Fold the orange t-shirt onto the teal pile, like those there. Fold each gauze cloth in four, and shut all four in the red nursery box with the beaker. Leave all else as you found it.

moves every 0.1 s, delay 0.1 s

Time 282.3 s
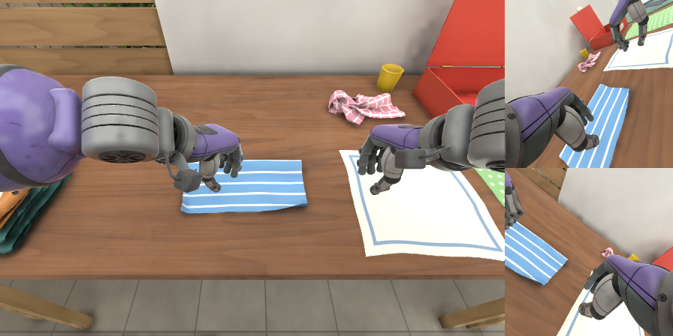C549 R552580315500600500492500600027t515526625i521568626m504568625r488568621e620519254 L487585318502600504439504421027t515474625i521432626m504433625r488432622e398533278 E500549

R522495505500498500500 L521501508499515500500
R522495505500498500500 L522502508500516500500
R523495506500498500500 L525503509500518501500
R523495506500498500500 L526504508500518501500
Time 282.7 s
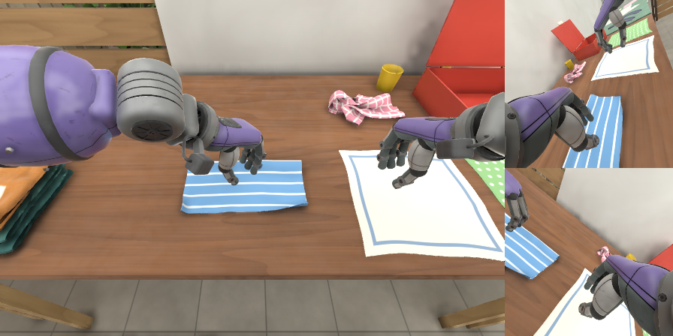C549 R561578317500600500489500599027t515526625i521568626m504568625r488568621e623522246 L496585322502600502423503436027t515474625i521432626m504433625r488432622e404532284 E500549

R524495507500498500500 L528506509499519501500
R525495507500498500500 L528508509499520501500
R524496506500498500500 L528508509500519500500
R522496506500498499500 L527508508500518500500
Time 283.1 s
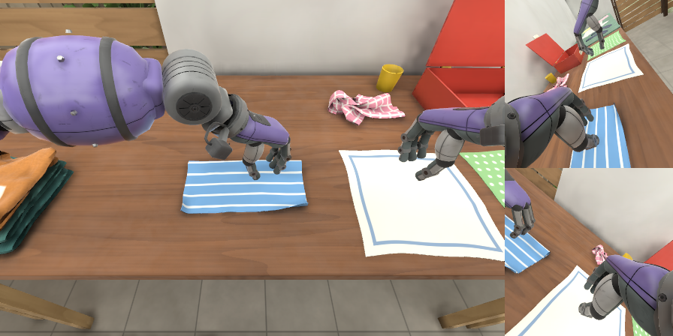C549 R570576320500600500486500599027t515526625i521568626m504568625r488568621e625525239 L506587325501600500410501456027t515474625i521432626m504433625r488432622e415532291 E500549

R520496506500498499500 L525509507500517500500
R519497506500498500500 L523509507501516501500e529508510
R517498505 L519509506501513501500e526507508
R514498504500499500500 L516509504500511500500e520506505
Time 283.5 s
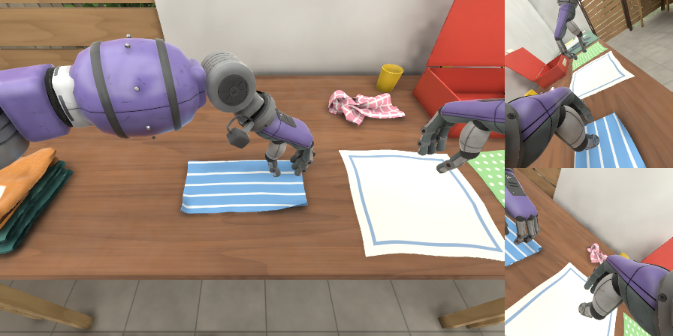C549 R580574322500600500483500599027t515526625i521568626m504568625r488568621e626526236 L518591329500600500401500483027t515474625i521432626m504433625r488432622e427536296 E500549

R510498503 L511509503500508500500e515507503
R507499503 L507508502501505500500
R505500502 L503507501501503500500
R504500502 L502507500500502500500
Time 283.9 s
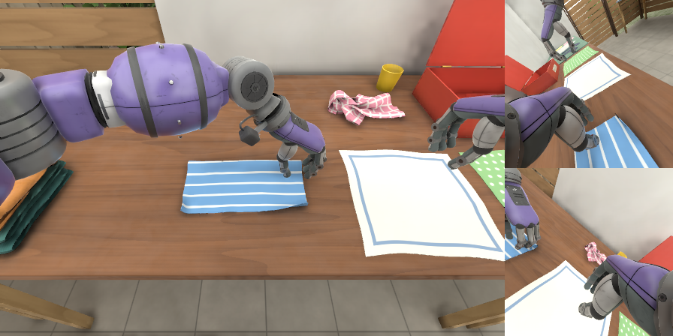C549 R584574324500600500482500598027t515526625i521568626m504568625r488568621e626526235 L523595330500600500400500495027t515474625i521432626m504433625r488432622e434539297 E500549

R504500501 L501507500
R503500502 L501508500500501500500
R503500501 L500508500
R502500501 L500508500500501500500
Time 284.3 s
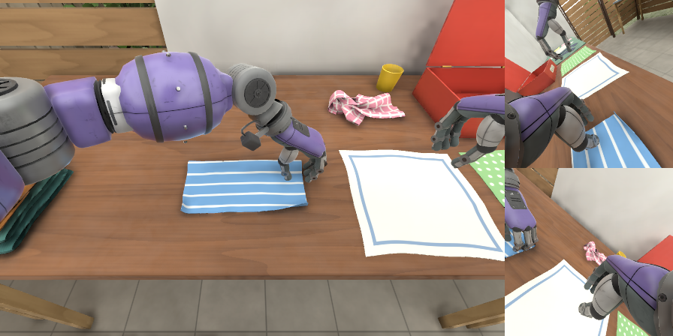C549 R586574325500600500482500598027t515526625i521568626m504568625r488568621e626526235 L524598330500600500400500497027t515474625i521432626m504433625r488432622e435541297 E500549

R502500501 L500507500
R502500501 L501507500500501500500
L501508500
L500508500
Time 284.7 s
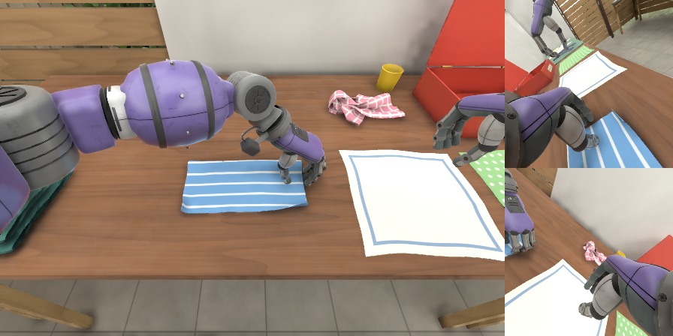C549 R587574325500600500482500598027t515526625i521568626m504568625r488568621e626526235 L524601330500600500400500499027t515474625i521432626m504433625r488432622e436543297 E500549

R500500500 L500506500
L500504500
L500502500
Lt500499500
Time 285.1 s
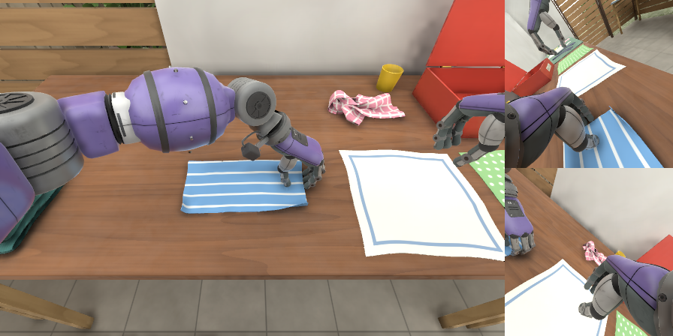C549 R587574325500600500482500598027t515526625i521568626m504568625r488568621e626526235 L524603330500600500400500499027t515474625i521432626m504433625r488432622e436545297 E500549

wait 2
L500502500500500501500t500494500i500506500m500505500r500505500
L501502500500500503500
Li500506500m500505500r500505500
Lt500494500i500506500m500505500r500505500
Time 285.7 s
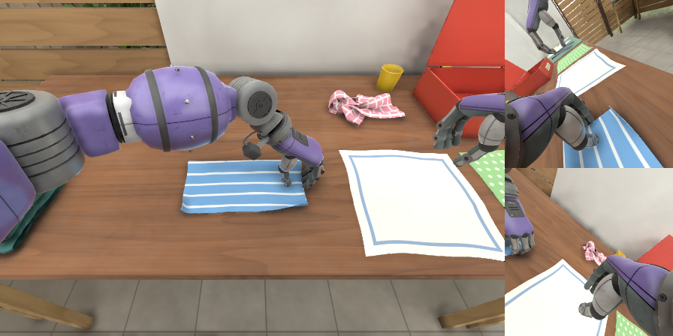C549 R587574325500600500482500598027t515526625i521568626m504568625r488568621e626526235 L524603330498600500400498499020t515471625i521436626m504436625r488435622e437544297 E500549

Lt500494500i500506500m500505500r500505500
R500500501 L499502500t500494500i500507500m500505500r500505500
Lt500492499i500507499m500506499r500506500
Lt500492499i500507499m500505500r500505500
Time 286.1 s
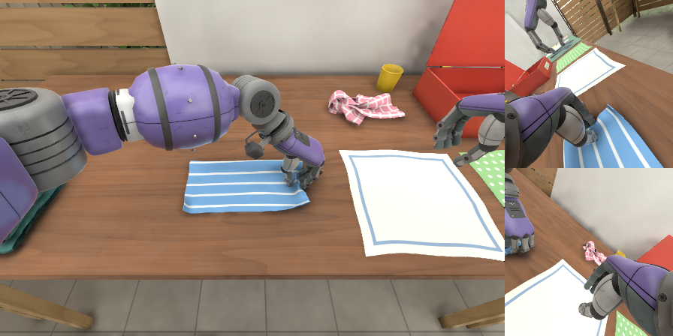C549 R587574325500600500482500598027t515526625i521568626m504568625r488568621e626526235 L524603330497600500400497499011t515468625i521443626m504442625r488441622e438544297 E500549

Lt500492499i500507499m500505500r500506500
Lt500493499m500505500r500506500
Lt500498499i499506498m500505500r500506500
Lm500506500r500505500
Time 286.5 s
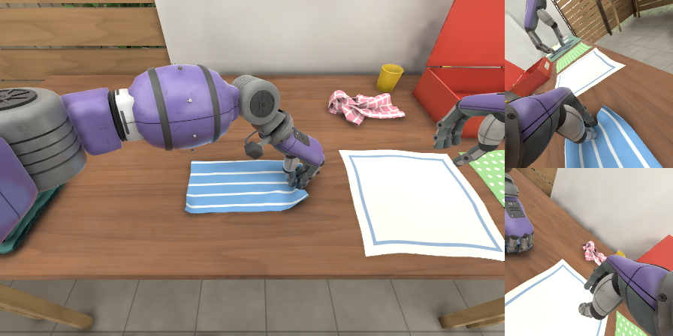C549 R587574326500600500482500598027t515526625i521568626m504568625r488568621e626526235 L524603330497600500400497499001t515464625i522448626m504447626r488447622e438544297 E500549

Lt500493498i499503499m500501499
Lt501488497i499505499m500501499
Lt502483495i499508497m500501498
Lt502482494i499509496m500503498
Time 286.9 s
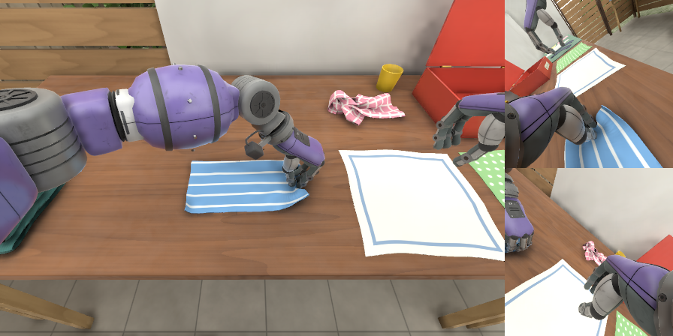C549 R587574326500600500482500598027t515526625i521568626m504568625r488568621e626526235 L524603330497600500400497499000t515464625i521449626m504450626r488453622e438544297 E500549

hold
hold
L499500500
L499497500500500499500
L498491500500500498500
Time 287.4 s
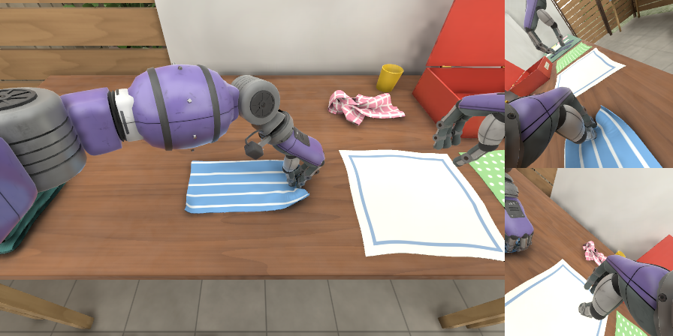C549 R587574325500600500482500598027t515526625i521568626m504568625r488568621e626526235 L524603330497600500400497499000t514464625i521450625m504450625r488453622e438544297 E500549

L497485500500500497500
L495482500500500496500e489493499
L494483500500500496500e489493499
L494484500500500497500e489494498
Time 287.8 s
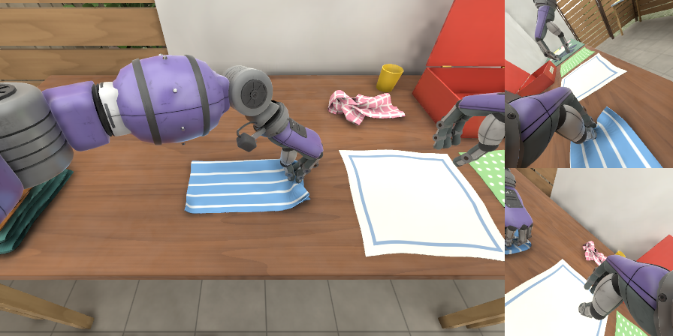C549 R587574325500600500482500598027t515526625i521568626m504568625r488568621e626526235 L522597330502600500400502499000t514464625i521450625m504450625r488453622e434542297 E500549

L493485501500500497500e490497498
L491486500499500497500e488497497
L490486500499500496500e485495496
R500500500 L489485500500500496500e485496496
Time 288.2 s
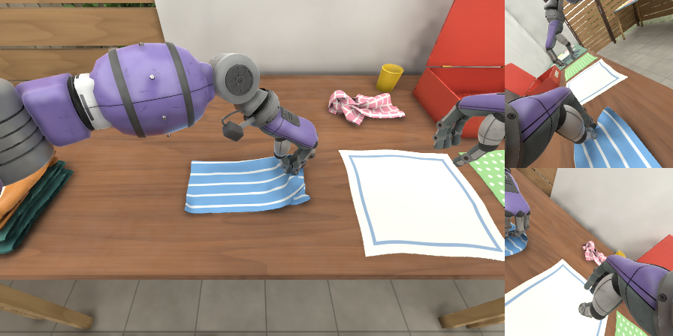C549 R587574325500600500482500598027t515526625i521568626m504568625r488568621e626526235 L519591330506600500400506499000t514464625i521450625m504450625r488453622e429540296 E500549

L487486500500500497500
L486487500500500497500
L485488500500500497500
L486490500500500497500
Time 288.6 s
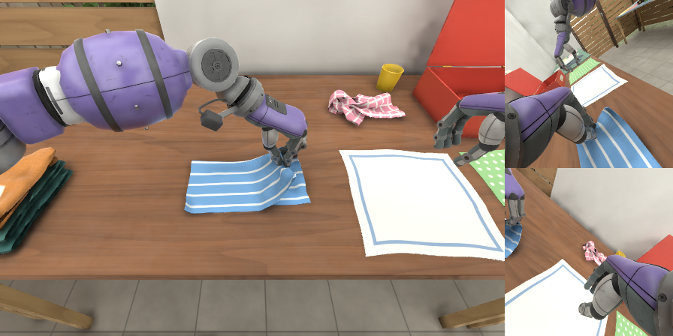C549 R587573325500600500482500598027t515526625i521568626m504568625r488568621e626526235 L514585330512599501401512499000t514464625i521450625m504450625r488453622e423539294 E500549

L490493500
L494496500
hold
L499500500
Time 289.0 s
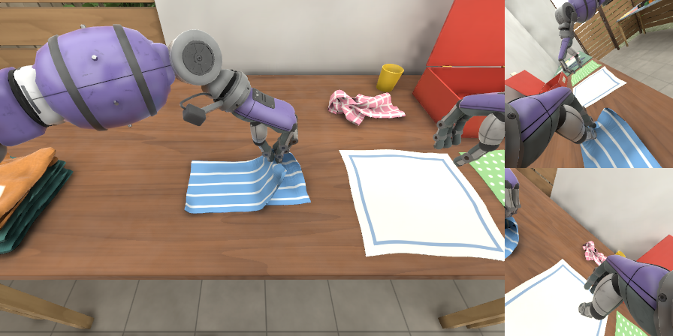C549 R587573325500600500482500598027t515526625i521568626m504568625r488568621e626526235 L511582330514599501401514499000t514464625i521450625m504450625r488453622e419538292 E500549

hold
hold
L500500500
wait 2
L503502500
L505504500500500501500
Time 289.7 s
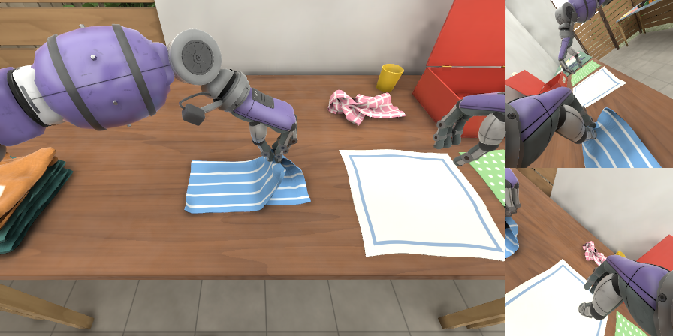C549 R587573325500600500482500598027t515526625i521568626m504568625r488568621e626526235 L511582330513599501401513499000t514464625i521450625m504450625r488453622e419538292 E500549

L509507500500500502500
L511509501500500503500
L512510501500500504500
L511510501500500504500
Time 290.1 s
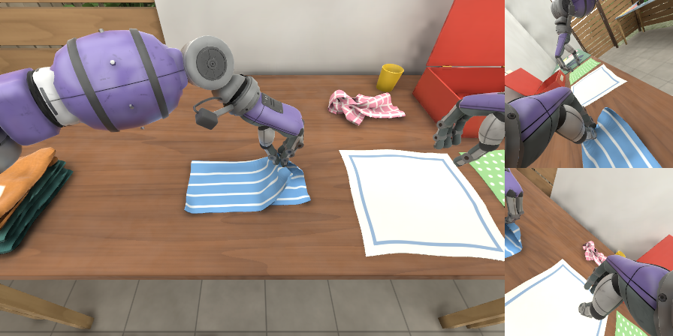C549 R587573325500600500482500598027t515526625i521568626m504568625r488568621e626526235 L514585330510599500401510499000t514464625i521450625m504450625r488453622e422539293 E500549

L510510501500500503500
L510512501500500503500
L510512501
L509512501500500502500e511500503
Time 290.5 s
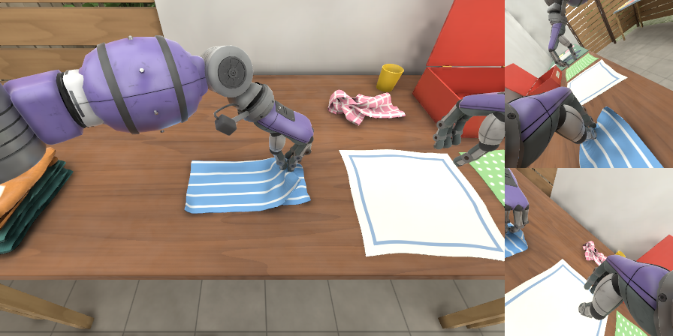C549 R587573325500600500482500598027t515526625i521568626m504568625r488568621e626526235 L518590331505600500400505499000t514464625i521450625m504450625r488453622e428539295 E500549

L507512501500500502500
L507512502500500502500
L507514502500500502500
L506514502501500502500
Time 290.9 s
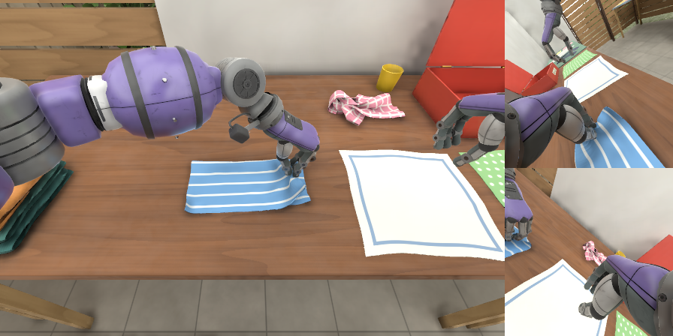C549 R587574325500600500482500598027t515526625i521568626m504568625r488568621e626526235 L521595331503600500400503499000t514464625i521450625m504450625r488453622e432541297 E500549

L505514501
L505513501500500501500
L504511501
L502508501500500501500
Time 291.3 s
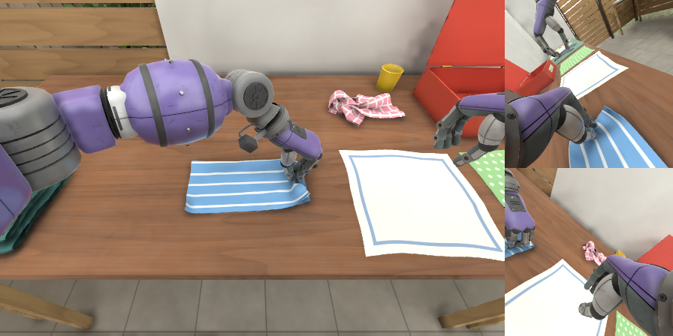C549 R587574325500600500482500598027t515526625i521568626m504568625r488568621e626526235 L524601332501600500400501499000t514464625i521450625m504450625r488453622e436543297 E500549

L501504501
hold
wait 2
L501500500t502485495i500506498m501501499r500498500
L502500500t501496498i501492502m500492501r499489501
